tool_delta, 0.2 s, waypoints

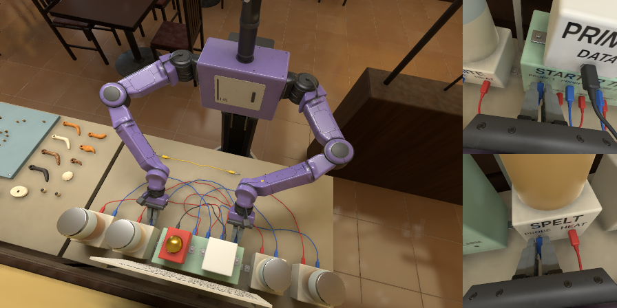R -283 934 179, -17 70 -70, -97 -1 22, 12. L 63 879 101, -16 69 -70, -97 0 22, 12. Base. Camera 993, 5 88 47, 100 -5 0

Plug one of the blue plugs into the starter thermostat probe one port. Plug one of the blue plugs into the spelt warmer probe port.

R501500501500499500488 L502501502500498500488 B500500500
